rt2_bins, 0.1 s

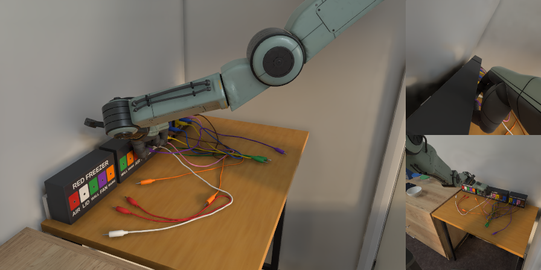R 690 107 44, 19 -28 -94, 9 -95 30, 0, tips 19 44 128, 24 67 132, 8 54 76, -14 52 67. Camera 131 798 494, 44 -80 -41, -88 -48 0

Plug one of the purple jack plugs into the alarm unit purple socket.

0 126 128 128 128 128 128 255 126 120 132 126 136 133 128 128 128 128 128 128
